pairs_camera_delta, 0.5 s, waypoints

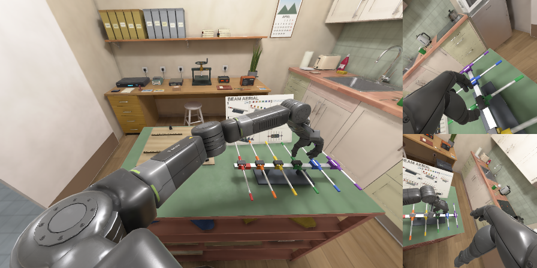R 374 -83 158, 2 79 61, 62 -49 62, 96, tips 15 -12 123, 21 106 124, 4 106 125, -13 107 122, -28 104 102. L 418 85 556, 2 79 61, -100 0 3, 49, tips 15 -15 124, 24 -78 125, 6 -79 125, -10 -40 66, -22 -39 59. Base. Head 38 36. Camera 556, -2 -79 -61

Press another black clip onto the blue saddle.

R: position x=+0 y=+0 z=+0 rotation rx=-0.2 ry=-0.1 rz=+0.1 | L: position x=+0 y=-11 z=-8 rotation rx=+0.1 ry=-0.2 rz=+0.4 grip=-1 thumb thumb_x=+0 thumb_y=+0 thumb_z=+0 index index_x=+0 index_y=+0 index_z=+0 middle middle_x=+0 middle_y=+0 middle_z=+0 ring ring_x=+0 ring_y=+0 ring_z=+0 little little_x=+0 little_y=+0 little_z=+0 | base forward=+0 left=+0 turn_left=+0.0 | head pan=-0.5 tilt=-0.4
